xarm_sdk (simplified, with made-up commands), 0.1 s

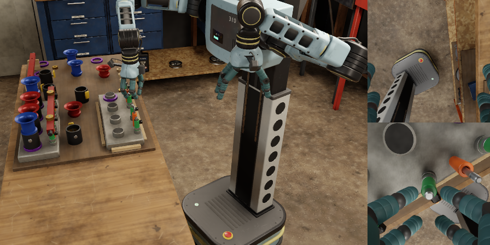R 434 -154 957, -1 0 -100, -79 -61 1, 22, tips 19 -19 130, 19 20 130, -19 15 129, -19 -15 129. L 355 353 1170, 0 0 -100, 87 -50 0, 112, tips 19 66 131, 19 -66 131, -19 -66 131, -19 66 131. Base. Camera 1055 1071 1702, -48 -69 -54, -82 57 1
right.set_servo_cartesian([433.6, -153.5, 956.9, 179.5, 0.2, -52.6])
right.set_gripper_position(170)
right.move_thumb(18.6, -18.6, 129.7)
right.move_index(18.6, 20.0, 130.2)
right.move_middle(-18.6, 14.9, 128.8)
right.move_ring(-18.6, -15.3, 128.9)
left.set_servo_cartesian([355.5, 353.1, 1170.1, 179.9, 0.1, 60.1])
left.set_gripper_position(850)
left.move_thumb(18.6, 66.1, 131.0)
left.move_index(18.6, -66.1, 131.1)
left.move_middle(-18.6, -66.1, 131.0)
left.move_ring(-18.6, 66.1, 131.0)
base.move(0.0, 0.0, 0.0)

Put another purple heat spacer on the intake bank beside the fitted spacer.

right.set_servo_cartesian([432.7, -158.1, 998.8, 179.7, -0.2, -52.6])
right.set_gripper_position(200)
right.move_thumb(18.6, -21.0, 131.2)
right.move_index(18.6, 21.8, 130.9)
right.move_middle(-18.6, 20.6, 130.9)
right.move_ring(-18.6, -20.4, 130.7)
left.set_servo_cartesian([355.3, 353.0, 1170.1, 179.9, 0.1, 60.1])
base.move(-0.1, 0.1, 0.0)
